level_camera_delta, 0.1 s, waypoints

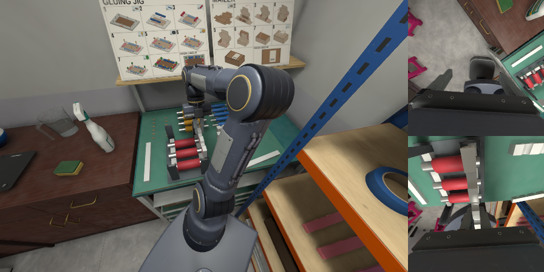R -21 437 412, 7 94 -34, 98 0 22, 16. L -490 247 56, 0 100 0, 53 0 85, 110. Base. Head -58 49. Camera 639, 0 75 66, 100 0 0

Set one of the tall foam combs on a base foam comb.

R500520500501501499498 L500499500500500500500 B500500500 E501499
